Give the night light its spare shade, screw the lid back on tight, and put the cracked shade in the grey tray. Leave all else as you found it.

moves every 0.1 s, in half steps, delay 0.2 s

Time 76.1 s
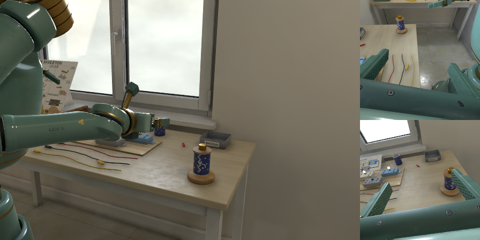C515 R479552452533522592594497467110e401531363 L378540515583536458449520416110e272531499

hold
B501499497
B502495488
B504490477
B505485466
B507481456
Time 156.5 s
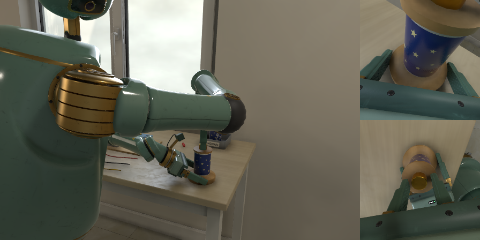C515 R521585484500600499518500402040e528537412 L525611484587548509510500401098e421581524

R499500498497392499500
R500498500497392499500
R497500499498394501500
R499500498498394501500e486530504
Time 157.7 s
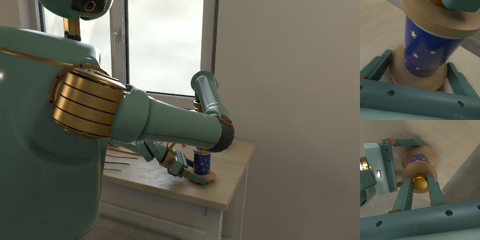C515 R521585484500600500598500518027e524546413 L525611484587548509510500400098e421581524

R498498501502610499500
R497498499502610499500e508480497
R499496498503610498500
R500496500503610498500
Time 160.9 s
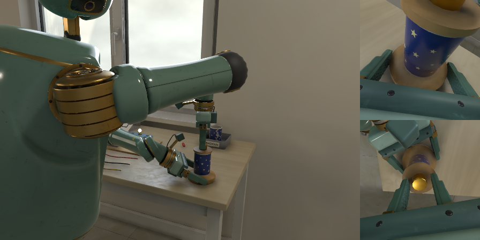C515 R521585484500600500487500599040e529514413 L525611484587548509510500401098e421581524

R502500499497394499500
R502500499499394498500
R499500498499392498500
R499500498497392499500
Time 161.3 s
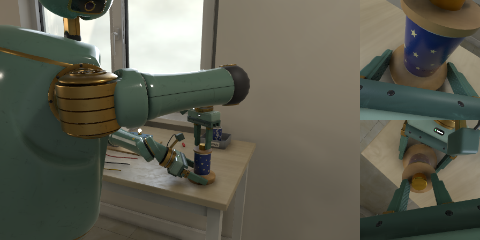C515 R521585484500600500418500558040e530521412 L525611484587548509510500401098e421581524

R499500498497392499500
R499500498497394499500
R499500498497394499500
R500500500497392499500
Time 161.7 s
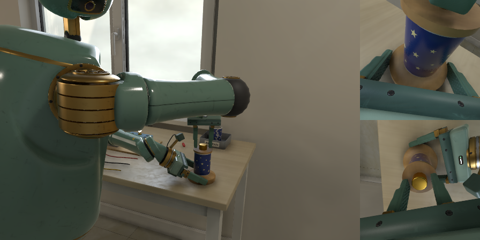C515 R521585484500600500402500479040e530528411 L525611484587548509510500401098e421581524

R499500498499392498500
R499500498499394498500
R500500500497394499500
R498500501497392499500
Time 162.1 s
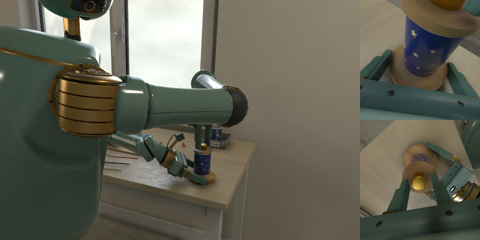C515 R521585484500600500449500414040e529533411 L525611484587548509510500401098e421581524

R499500498497392499500
R499500498499392498500
R499500498500394500500
R499500498498394501500
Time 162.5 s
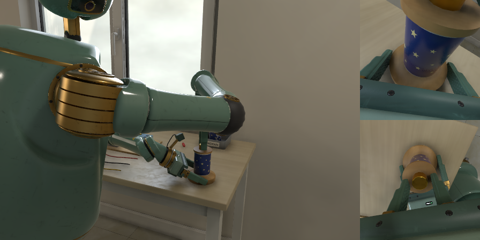C515 R521586484500600500528500404040e528538412 L525611484587548509510500401098e421581524

R500500500497392499500
R498500501497392499500
R497498499497394499500
R499500498497394499500e486528504
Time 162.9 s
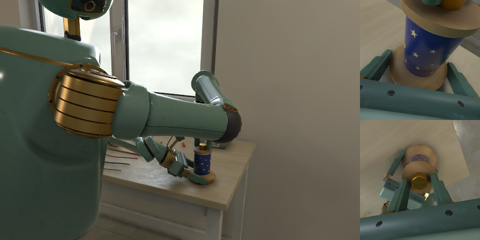C515 R521586484500600500584500446040e526542412 L525611484587548509510500401098e421581524

R500500500500400500500
R500500500500438500500
R499498498500486500460
R499498498500544500500
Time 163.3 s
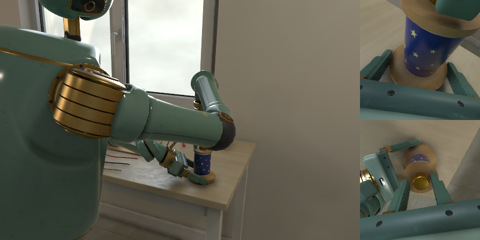C515 R521586484500600500596500528040e523548413 L525611484587548509510500401098e421581524

R500500500502588499500
R499500498502606499500
R499500498502610499500
R500500500503610501500
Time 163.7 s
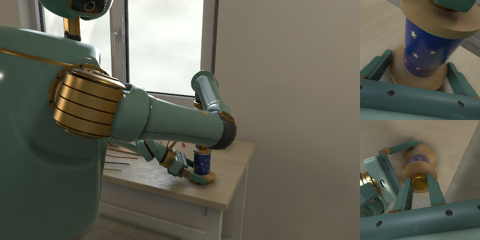C515 R521586484500600500599500488027e525544413 L525611484587548509510500400098e421581524

R500498500503610501500
R497498499502610499500e506480498
R497498499502610499500
R500498500502610499500
